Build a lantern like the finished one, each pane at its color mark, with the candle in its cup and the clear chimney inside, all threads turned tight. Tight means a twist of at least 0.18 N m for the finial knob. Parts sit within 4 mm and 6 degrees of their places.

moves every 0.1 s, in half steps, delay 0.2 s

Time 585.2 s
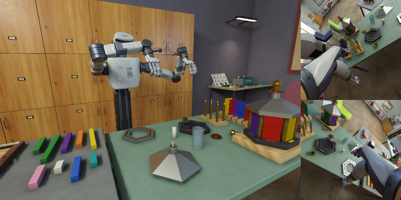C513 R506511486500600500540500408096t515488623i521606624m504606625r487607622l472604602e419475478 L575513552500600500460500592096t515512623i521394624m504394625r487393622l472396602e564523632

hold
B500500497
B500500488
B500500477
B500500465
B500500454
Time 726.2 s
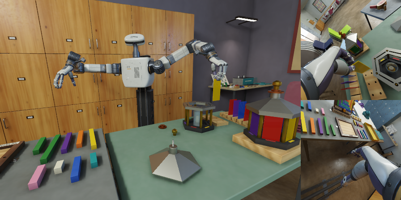C513 R355524493500600500465500406096t515488623i521606624m504606625r487607622l472604602e330493590 L598518467503600494462506592000t515462624i523447625m507448626r490458556l478459551e591454573

L419488428497494500500
L426496435497494500500
L449518455497494500500
L476534479
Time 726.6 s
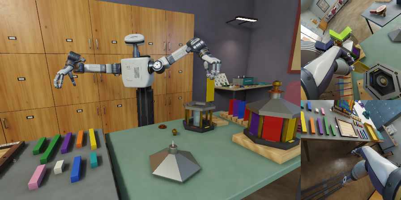C513 R355524493500600500465500406096t515488623i521606624m504606625r487607622l472604602e330492590 L582516453504600493458508590000t515462624i523447625m507448626r490458556l478459551e589455558

L495530494
hold
L501502501
hold
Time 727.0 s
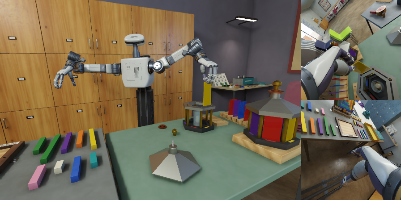C513 R355523493500600500465500406096t515488623i521606624m504606625r487607622l472604602e330492590 L579521450505600492456509589000t515462624i523447625m507448626r490458556l478458551e590457554

hold
hold
hold
L511500506498504513500
L521500511496508522500
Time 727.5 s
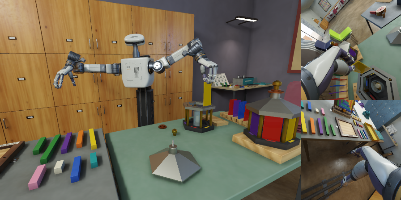C513 R355524493500600500465500406096t515488623i521606624m504606625r487607622l472604602e330493590 L579521450505600492456509590000t515462624i523447625m507448626r490458556l478458551e590457554

L519504510496508520500
L512508505
L504512502t502485494i499505498r500499500
L504510502
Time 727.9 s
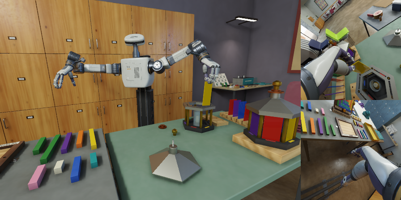C513 R355523493500600500465500406096t515488623i521606624m504606625r487607622l472604602e330493590 L582521451494599490459507591000t515462624i523447625m507448626r490458556l478458551e592460559

L507506505
L510502505
L508504503
L500510500500500497500
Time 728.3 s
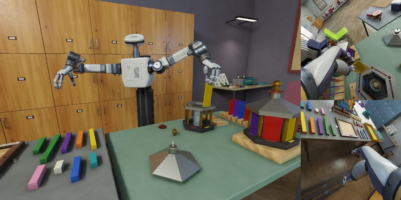C513 R355524493500600500465500406096t515488623i521606624m504606625r487607622l472604602e330493590 L583523452494599490459506591000t516461624i524446625m507448626r490457556l478458551e592460559

L481514490505500488500e490490474
L464514484510500478500e484490452
L467508484510500481500
hold
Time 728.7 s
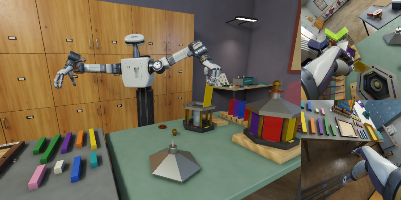C513 R355523493500600500465500406096t515488623i521606624m504606625r487607622l472604602e330492590 L582525451498600492460507591000t516461624i524446625m507448626r490457556l478458551e591459555

L499500499
hold
hold
hold
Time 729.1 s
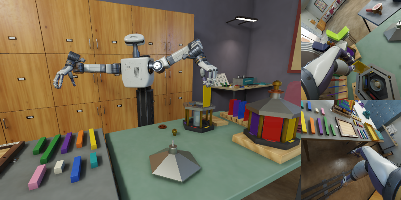C513 R355524493500600500465500406096t515488623i521606624m504606625r487607622l472604602e330492590 L579526450505600495460506592000t516461624i524446625m507448626r490457556l478458551e590459552

hold
hold
L500530500
L500562500500502500500
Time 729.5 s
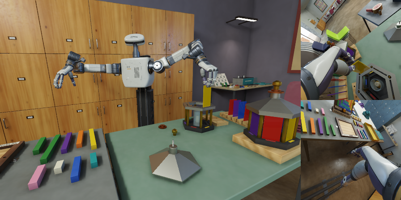C513 R355524493500600500465500406096t515488623i521606624m504606625r487607622l472604602e330492590 L579526450505600495460506592000t516461624i524446625m507448626r490457556l478458551e590459552

L500596500500504500500
L501606499500504500500
L500598500500504500500
L500578500
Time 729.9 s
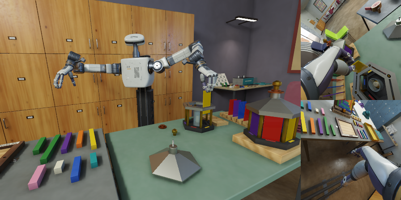C513 R355524493500600500465500406096t515488623i521606624m504606625r487607622l472604602e330492590 L579539450505600495462506592000t516461624i524446625m507448626r490457556l478458551e592466549

L500552500
L500532500t500486495
L500514500
hold
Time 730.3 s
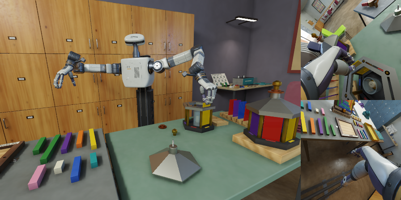C513 R355524493500600500465500406096t515488623i521606624m504606625r487607622l472604602e330492590 L579553450505600495463506593000t516461624i524446625m507448626r490457556l478458551e594472546

hold
L500500500
hold
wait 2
Lt500493498i500503499m499504498
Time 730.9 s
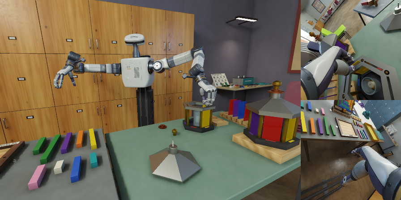C513 R355524493500600500465500406096t515488623i521606624m504606625r487607622l472604602e330492590 L579554450505600495463506593000t515461624i524446625m507448626r490457556l478458551e594473546

Lt500501500i500501500m500501500
Lt500502500i500498500m500498500
Lt500504500i500496500m500496500
Lt500510500i501490500m500487499r500501502l500501501
Lt500511500i500490500m500487499r500502504l500501504
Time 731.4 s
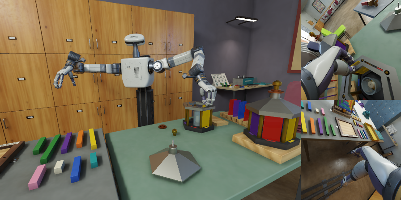C513 R355524493500600500465500406096t515488623i521606624m504606625r487607622l472604602e330492590 L579554450505600495463506593004t516464624i524445625m507446626r490457556l478458551e594473546

Lt500510500m500492500r500501503l500501503
Lt500502500r500501506l501501505
Ll501501504
Lt500497500r500501505l501501504
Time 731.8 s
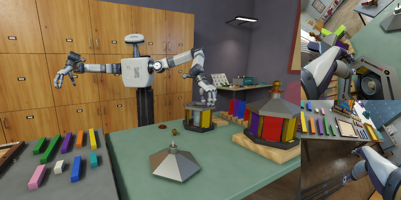C513 R355524493500600500465500406096t515488623i521606624m504606625r487607622l472604602e330492590 L579554450505600495463506593025t515475624i524435625m507434625r490459561l478460555e594473546

Lr500500502
Lr500500502
hold
hold
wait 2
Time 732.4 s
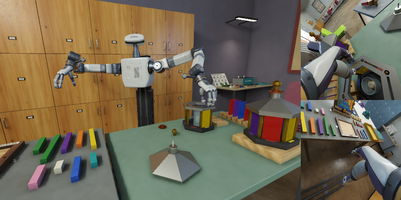C513 R355524493500600500465500406096t515488623i521606624m504606625r487607622l472604602e330492590 L579554450505600495463506593022t515472624i524435625m507434625r490460566l479461559e594473546

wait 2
L500472500
L505448503500502500500
L533446513
L564468526501504501500
L590488535501504501500
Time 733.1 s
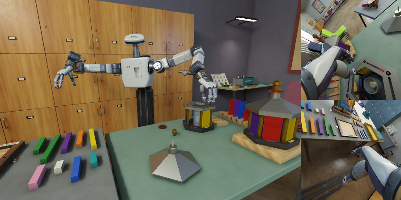C513 R355524493500600500465500406096t515488623i521606624m504606625r487607622l472604602e330492590 L581547451505600495464506593022t515472624i524435625m507434625r490460566l479461559e593467549

L603500537503506503500
L605506540
L605504540501506501500
L604504541503506500500
